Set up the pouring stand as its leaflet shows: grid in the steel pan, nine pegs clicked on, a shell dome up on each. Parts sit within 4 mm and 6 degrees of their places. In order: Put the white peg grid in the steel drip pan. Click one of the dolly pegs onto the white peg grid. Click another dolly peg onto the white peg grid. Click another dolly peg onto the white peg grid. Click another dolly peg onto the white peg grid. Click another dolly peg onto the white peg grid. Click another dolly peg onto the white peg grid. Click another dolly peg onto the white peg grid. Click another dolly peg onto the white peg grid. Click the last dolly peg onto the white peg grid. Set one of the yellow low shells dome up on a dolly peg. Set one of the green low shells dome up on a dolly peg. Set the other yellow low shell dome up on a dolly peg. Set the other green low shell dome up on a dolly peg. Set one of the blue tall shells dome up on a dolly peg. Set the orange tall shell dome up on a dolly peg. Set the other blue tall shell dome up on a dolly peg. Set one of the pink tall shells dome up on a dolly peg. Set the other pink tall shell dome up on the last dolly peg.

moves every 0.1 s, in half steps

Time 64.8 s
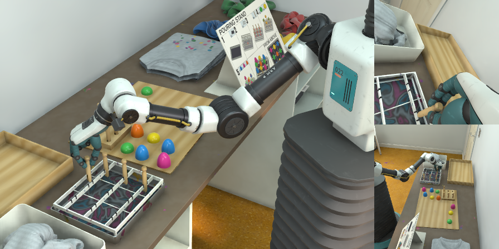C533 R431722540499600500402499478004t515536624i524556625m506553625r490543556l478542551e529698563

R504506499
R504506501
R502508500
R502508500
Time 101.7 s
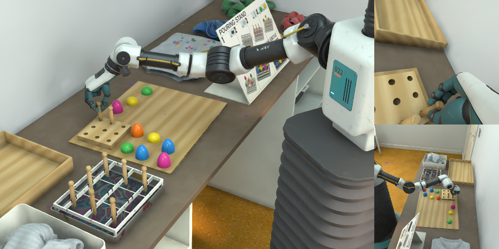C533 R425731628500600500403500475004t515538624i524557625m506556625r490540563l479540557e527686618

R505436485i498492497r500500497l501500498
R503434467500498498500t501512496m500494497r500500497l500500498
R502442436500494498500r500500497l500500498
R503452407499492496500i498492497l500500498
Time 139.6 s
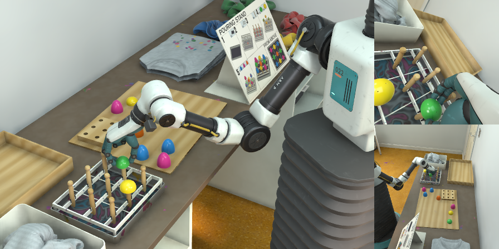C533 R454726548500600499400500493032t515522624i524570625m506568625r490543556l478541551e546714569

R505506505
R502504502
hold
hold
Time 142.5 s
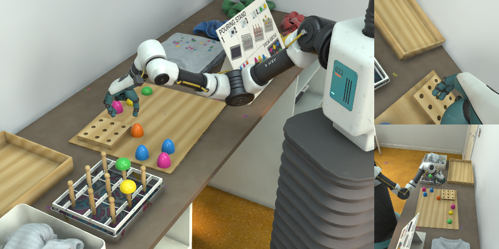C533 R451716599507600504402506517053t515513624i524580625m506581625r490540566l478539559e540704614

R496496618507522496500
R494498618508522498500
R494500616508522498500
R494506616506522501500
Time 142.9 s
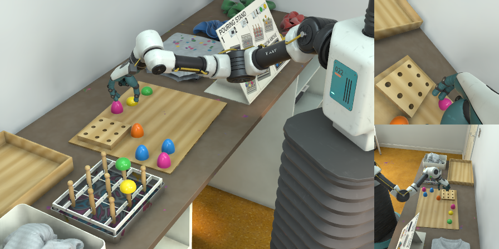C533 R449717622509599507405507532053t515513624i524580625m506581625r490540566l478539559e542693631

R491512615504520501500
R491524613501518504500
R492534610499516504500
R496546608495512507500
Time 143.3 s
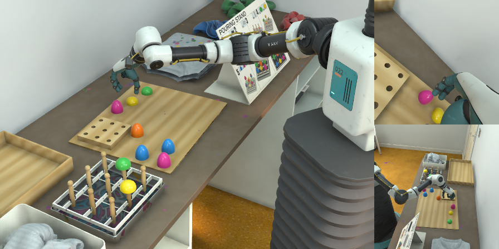C533 R448723644509599506410505543053t515513624i524580625m506581625r490540566l478539559e546684642

R497552603494510510500
R501556592494508512500
R504556579494506512500
R507554556496504509500
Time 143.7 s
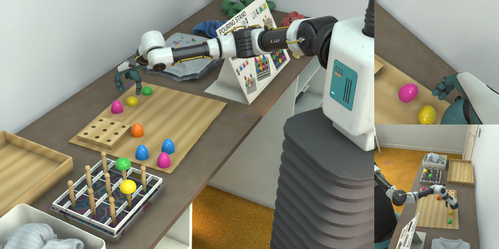C533 R447735662502600501412501547053t515513624i524580625m506581625r490540566l478539559e550680647

R508546535
R507528515498502502500
hold
hold
hold
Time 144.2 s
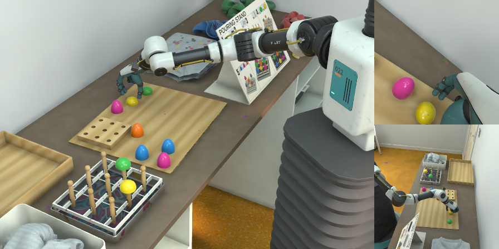C533 R448740665500600500412500548053t515513624i524580625m506581625r490540566l478539559e551682646

hold
R502510500
R500524502500498502500
R500534500
R500530500
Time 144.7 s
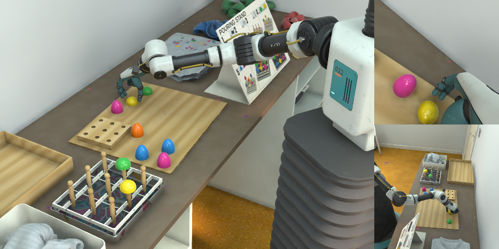C533 R448744666500600500412500547053t515513624i524580625m506581625r490540566l478539559e550686643

R503518497
R503504497
hold
hold
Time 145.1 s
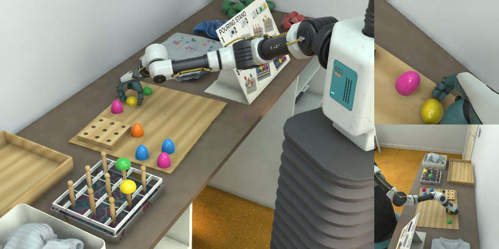C533 R448747666500600500412500547053t515513624i524580625m506581625r490540566l478539559e550688642

hold
Rt500505500i500495500m500496500
hold
Rt500505500i500495500m500496500
Rt500504500i500495500m500496500
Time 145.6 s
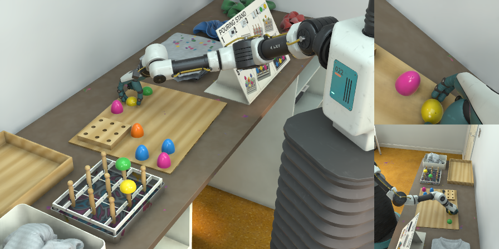C533 R448747665500600500412500547044t515517624i524575626m506577625r490540566l478539559e550688642

Rt500504500i500495500m500496500
Rt500504500i500495500m500496500
Rt500501500i500497500m500496500
Rt500499500i500499500m500496501
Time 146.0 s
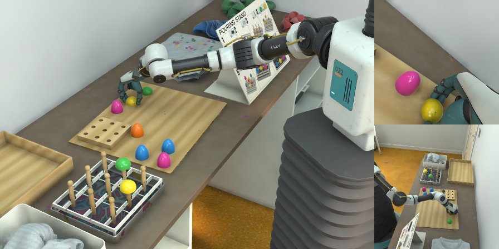C533 R448747665500600500412500547038t515519625i524571626m506572625r490540566l478539559e550688642

Rm500496501
Rt500504500i499497500m501500500
Rt500510499i499495499m500499499r500500499l500500499
Rt501513498i499494499m500498498r500500497l501500497
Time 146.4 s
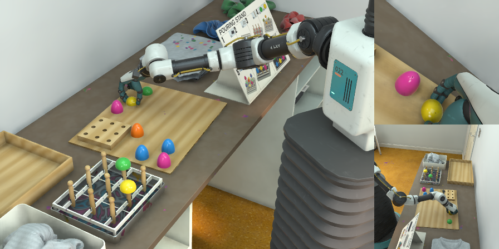C533 R448747666500600500412500547036t515519625i524570626m506571625r490540565l478539559e550688642

R502492500
R502472500t501512498i500493499m500495499r500500497
R502448500t501511498m500495499r500500497l500500498
R498426492500500498500i499492498l500500498
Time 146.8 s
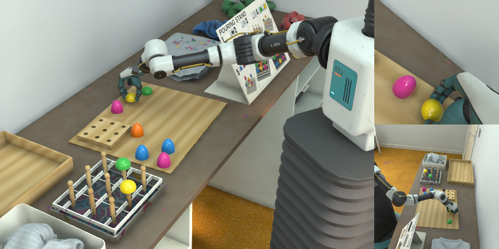C533 R447741666500600500412500547033t515521624i524569626m506570625r490540561l479540555e550685644

R491414479497500495500r500500497l500501498
R478418450492498492500t501511498m500495498r500501497l501501498
R466430422490496490500l500501498
R458452399488494494500r500501498l500501498
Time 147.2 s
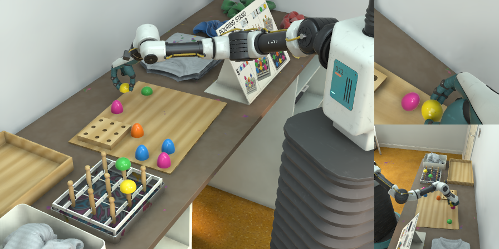C533 R442727655505600495411507546032t515521624i523568625m506569624r490541558l479541553e545681643

R456466389491494498500
R460478386494496501500
R459480384497498503500t501511498r500501499l500501499
R461480384499500504500
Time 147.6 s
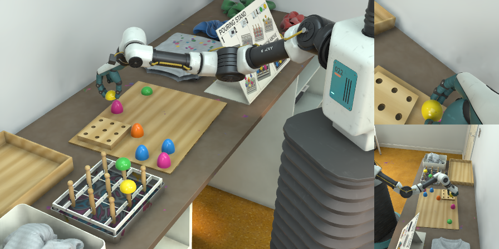C533 R433723633504600491410508543032t515522624i523568625m507569624r490541557l478542552e534689626

R465480383499502506500
R469480382499504506500m499497499r499501499
R475482381499504506500
R479480380501506506500
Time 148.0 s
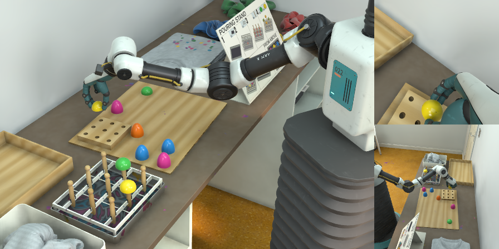C533 R426720610500600491411504545032t515522624i523568625m506569624r490542556l478542551e527693607

R484482376
R490484375501506504500
R494488376502504502500
R501488377502504502500
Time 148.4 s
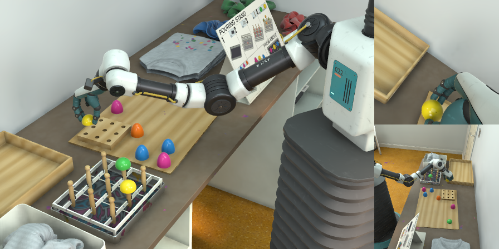C533 R423718586498600492413502548032t515522624i523568625m506569624r490542556l478542551e523694587

R506490375504502499500
R512494374504502499500
R517496375506500499500
R523496378506500499500
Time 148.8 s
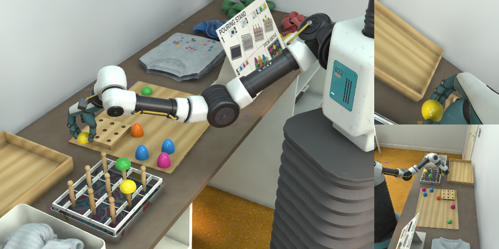C533 R425717562499600495413501549032t515522624i523568625m506569624r490542556l478542551e523692568

R528500379506498499500
R530508387506498499500
R529518401506498499500
R520532436504498499500
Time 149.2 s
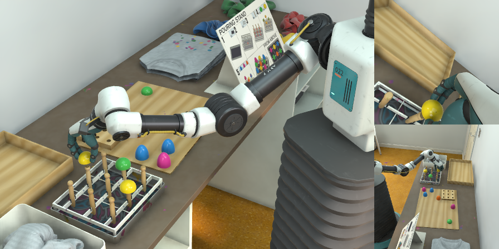C533 R430720541500600499412500548032t515522624i523568625m506569624r490542556l478542551e527690553

R512544473
R503532497
R502514502
R502498500500500500500
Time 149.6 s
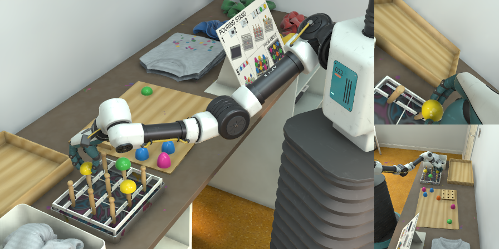C533 R430726540500600500412500548032t515522624i523568625m506569624r490542556l478542551e528691552

hold
hold
R504500499
R504504499
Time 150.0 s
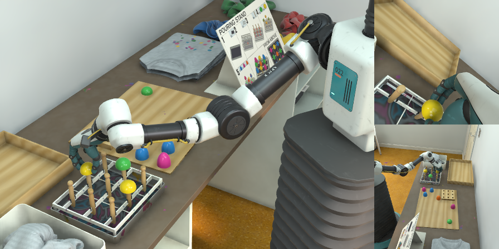C533 R430726539500600500412500548032t515522624i523568625m506569624r490542556l478542551e528691551

R504506499
R504504499
hold
hold
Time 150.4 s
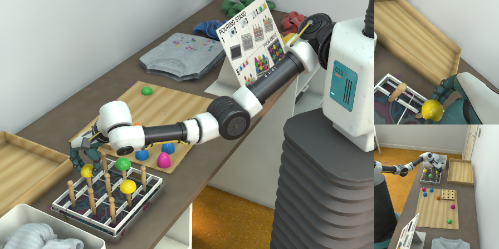C533 R431728539500600500412500548032t515522624i523568625m506569624r490542556l478542551e528691552

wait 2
R502496500
Rt500506499i500497500m500498500
Rt501500500i500499500m500499500
Rt500498500i500502500m500502500
Rt500496500i500504500m500504500
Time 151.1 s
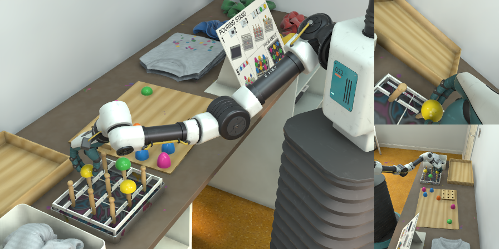C533 R430728539500600500412500548034t515520624i524569626m506569625r490542556l478542551e528691552

Rt500491500i500512500m500510500r500499502l500499501
Rm500509500r501497503l501498505
Rt500496500r500499506l500499503
Ri500502500r500499504l501498505
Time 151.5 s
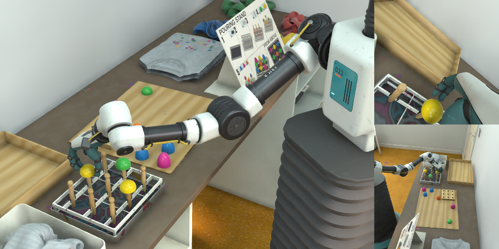C533 R430728539500600500412500548053t515512624i524580626m506579625r490540560l478541555e528691552

Rr500500503l500499504
Rm501501501r500500502l501499503
R504484499r500500502l500500502
R504460499r500500502
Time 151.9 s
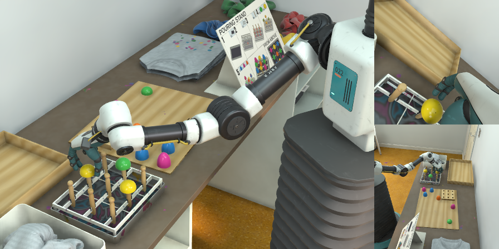C533 R431727539500600500412500548053t515513624i524581626m506581625r490540563l479539558e528691552

R501442512500504500500r500500502
R496440536498510500500r500500502
R493452569496520499500
R492466598494528499500
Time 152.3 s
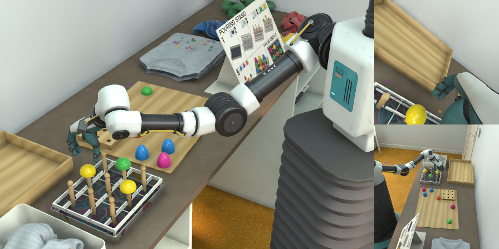C533 R430717546500600498416501554053t515513624i524581626m507581626r490540566l478539559e526689554

R494480618494532499500
R498492626496532499500
R502496625496532499500
R504496624496532501500
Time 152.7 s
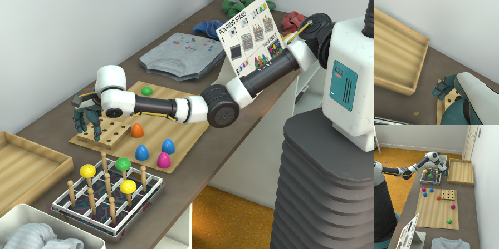C533 R429715569500600494429504570053t515513624i524581626m507581626r490540566l478539559e522691567

R506496624498530502500
R510498625500528502500
R514498624500526502500
R516498624500526502500
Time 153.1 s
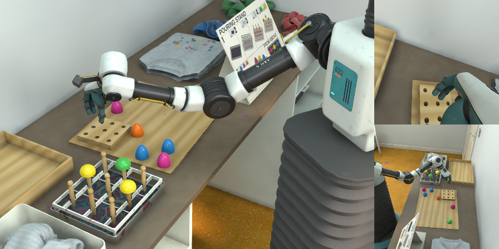C533 R430716594497600493444504583053t515513624i524581626m507581626r490540566l478539559e522693582

R517498621502524502500
R520498623505522503500
R524500622507518503500
R526502621506516501500
